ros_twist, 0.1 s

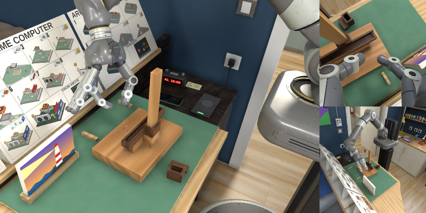R 538 252 190, -46 29 -84, 55 83 -1, 24, tips 0 -28 175, 30 120 161, 0 19 176, -30 122 160. Base. Camera 128 803 709, 35 -71 -61, -87 -49 8

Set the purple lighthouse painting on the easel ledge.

twist: {linear: {x: 0.061, y: 0.117, z: 0.017}, angular: {x: -0.09, y: -0.12, z: -0.69}}
gripper: {position: 0.030}
thumb: {thumb_x: 0.000, thumb_y: 0.000, thumb_z: 0.000}
index: {index_x: 0.000, index_y: 0.000, index_z: 0.000}
middle: {middle_x: 0.000, middle_y: 0.035, middle_z: 0.006}
ring: {ring_x: 0.000, ring_y: 0.017, ring_z: -0.010}
cmd_vel: {linear: {x: 0.000, y: 0.000}, angular: {z: 0.00}}
